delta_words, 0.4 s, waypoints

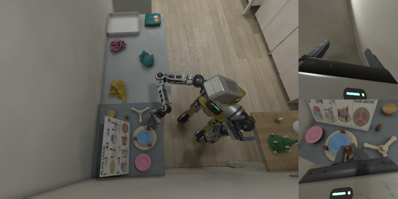R -37 1220 282, -65 67 -37, -49 0 87, 22. L 487 792 156, 35 -93 -11, 48 28 -83, 110. Base. Camera 2233, -2 93 37, 100 3 0

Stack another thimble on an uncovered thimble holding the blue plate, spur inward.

R left 59 down 19 near 64 cw 2 close 22 L right 0 tipaway 0
